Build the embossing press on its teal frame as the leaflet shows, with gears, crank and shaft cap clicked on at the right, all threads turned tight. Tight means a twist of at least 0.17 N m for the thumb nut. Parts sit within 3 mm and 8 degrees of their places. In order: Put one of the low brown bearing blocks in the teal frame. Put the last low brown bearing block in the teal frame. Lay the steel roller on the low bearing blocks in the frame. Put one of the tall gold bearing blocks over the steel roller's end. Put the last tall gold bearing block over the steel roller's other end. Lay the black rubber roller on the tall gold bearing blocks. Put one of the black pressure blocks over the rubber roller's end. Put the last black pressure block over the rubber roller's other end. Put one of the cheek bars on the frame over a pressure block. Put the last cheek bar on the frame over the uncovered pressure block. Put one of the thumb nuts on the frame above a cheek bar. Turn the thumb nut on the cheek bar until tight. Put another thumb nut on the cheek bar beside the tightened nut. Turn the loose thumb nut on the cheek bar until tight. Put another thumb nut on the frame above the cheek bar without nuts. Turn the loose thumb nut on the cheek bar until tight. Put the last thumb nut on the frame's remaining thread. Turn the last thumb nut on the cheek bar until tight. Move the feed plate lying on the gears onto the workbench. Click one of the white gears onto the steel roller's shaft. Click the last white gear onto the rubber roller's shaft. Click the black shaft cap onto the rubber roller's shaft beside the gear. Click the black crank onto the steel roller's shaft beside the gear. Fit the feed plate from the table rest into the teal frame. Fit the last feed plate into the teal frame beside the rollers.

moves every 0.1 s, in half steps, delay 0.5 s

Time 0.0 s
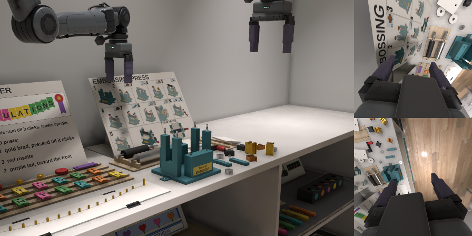C512 R563510535500600500571500430094e524455466 L448539605500600500571500430094e406492525

hold
Re493510499
Re480526496
Re473534495
Re475534494
Re477530494
Re479528490
Re482524491
Re487520491
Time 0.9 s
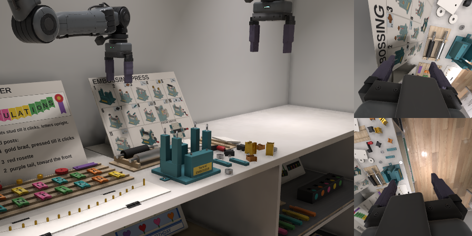C512 R563510535500600500571500430094e520459465 L448539605500600500571500430094e406492525

Re489518492
Re491516491
hold
Re496510493
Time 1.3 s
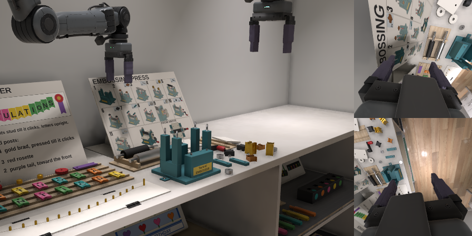C512 R563510535500600500571500430094e516465464 L448539605500600500571500430094e406492525

hold
R500508496 L499502494500502500500
R503522487500502500500 L502506481503504501500
R504544471500504500500 L504512458505508502500
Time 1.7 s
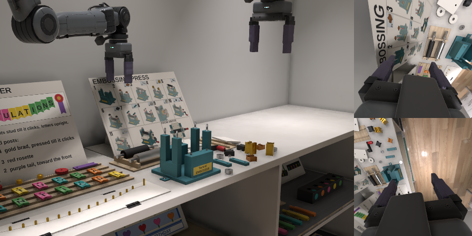C512 R563510535500600500571500430094e514468462 L448539605500600500571500430094e406492525

R504570449499506498500 L507518428505514502500
R499586431499506498500 L509520406507518501500
R493586419499504498500 L510516397506520499500
R485578411501504497500 L512510394504520496500
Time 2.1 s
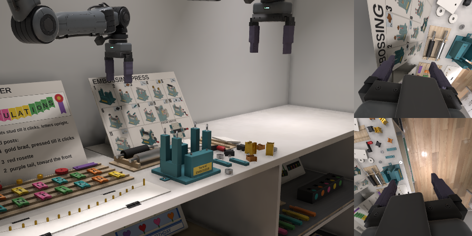C512 R563512534500600500571500430094e513471460 L448539604500600501570501429094e405493524

R476568407 L511504392502518495500
R465556401503500496500 L510500397501516493500
R459542398504500496500e432554402 L509494415501514493500
R450528395504498496500e426544400 L507494437500510496500
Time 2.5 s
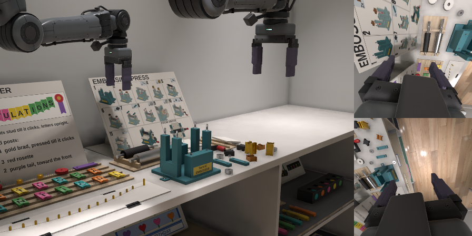C512 R563529520501600500568499427094e509482448 L450543585500600506560505421094e397499509

R445514398504496496500 L505496464
R446504404504496496500 L501498484499502498500
R448494417504496498500 L500500496
R457492436504498498500
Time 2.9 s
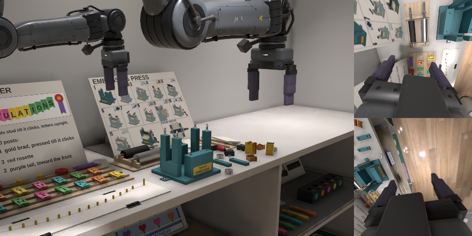C512 R556542498504600502567499426094e496495429 L452543562506600508550504414094e388500492

R475494463502498499500
R488498486
R498498496500500500500
hold
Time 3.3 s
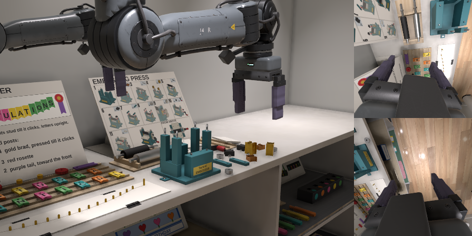C512 R544543476506600506570500428094e477500410 L453542557507599508548503412094e386500489

hold
hold
B500499501
B502497505
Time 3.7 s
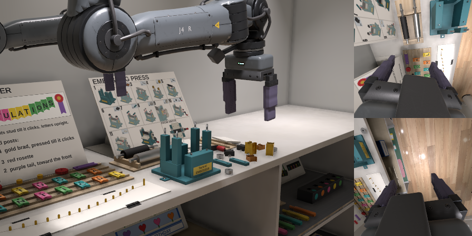C512 R540542471507599507570500429094e471500406 L453542557507599508548503412094e386500489

B504494512
B506491519
R500500500 B508487526
B510484532
B512481538
B514478544
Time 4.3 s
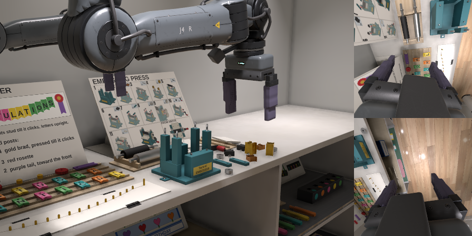C512 R541542472507600507571500429094e474500406 L452542557507599508549503413094e387500488

B516475550
B518473555
B519470559
B520468563
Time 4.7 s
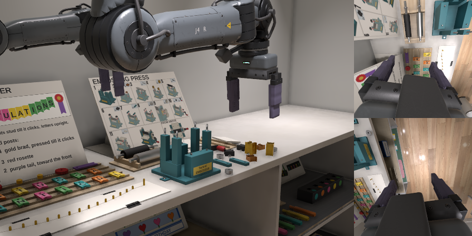C512 R545542480506600508577500436094e485500409 L449542558507599508556503417094e391500482

B522467568
B524465572
B525463575
B526462577
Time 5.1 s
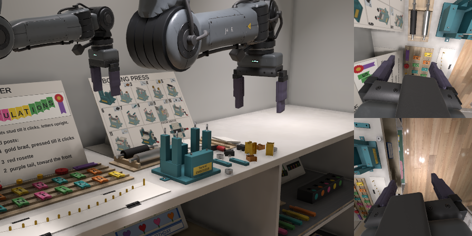C512 R550542494505600508585500447094e499500415 L445542558505599509567503426094e396500476

B527461579
B527461580
B527460582
B527460582
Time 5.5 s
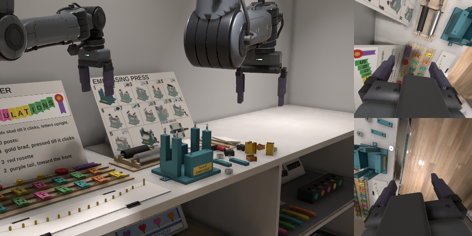C512 R555542520503600509595500469094e526500432 L437542556503599510583503444094e411500464

B528460582
B528460581
B527461580
B526462578
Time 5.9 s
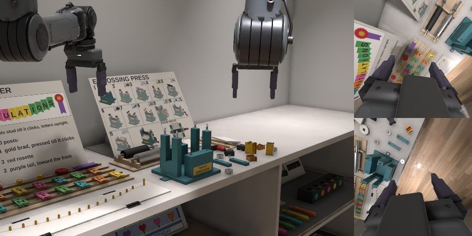C512 R553542546501600510600500493094e547500455 L430542553501599510594503466094e428500457

B525463576
B524464573
B523466570
B522468566
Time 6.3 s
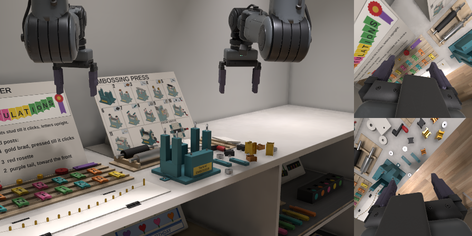C512 R544542573498600510598500519094e561500483 L424542548498599510600503491094e446500454

B520470562
B518472557
B517474552
B515476547
